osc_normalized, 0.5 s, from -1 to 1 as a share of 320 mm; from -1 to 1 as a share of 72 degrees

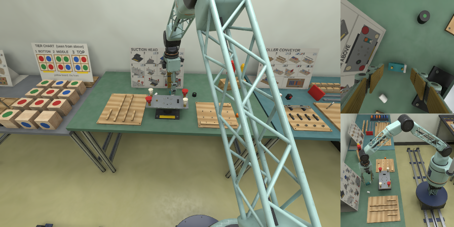R 911 249 58, -1 0 -100, -94 -34 1, 78. Camera 60 214 674, 69 3 -72, 5 -100 0

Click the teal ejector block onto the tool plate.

[-0.002, 0.001, -0.031, 0.002, -0.001, -0.008, 0.12]
